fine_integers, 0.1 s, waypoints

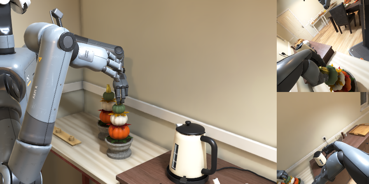R 361 -201 622, 12 84 -53, 97 -20 -10, 96, tips 17 -13 122, 29 106 123, 6 107 125, -18 107 121. L 461 435 299, -1 0 -100, -20 98 0, 20, tips 17 -29 123, 25 -67 124, 6 -65 124, -13 -42 57. Base. Camera 355 -1151 833, 12 95 -29, 99 -12 1
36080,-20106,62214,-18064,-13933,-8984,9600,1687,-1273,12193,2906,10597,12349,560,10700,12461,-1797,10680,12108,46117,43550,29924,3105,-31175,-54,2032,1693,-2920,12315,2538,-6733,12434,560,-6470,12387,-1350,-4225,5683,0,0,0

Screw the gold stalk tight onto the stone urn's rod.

35970,-20173,62252,-17980,-13999,-8980,9600,1682,-1266,12195,2905,10594,12351,560,10697,12462,-1797,10676,12109,46061,43583,30070,5876,-30794,-20,2440,1692,-2647,12323,2543,-6939,12444,560,-6675,12398,-1333,-4188,5711,26,3,0
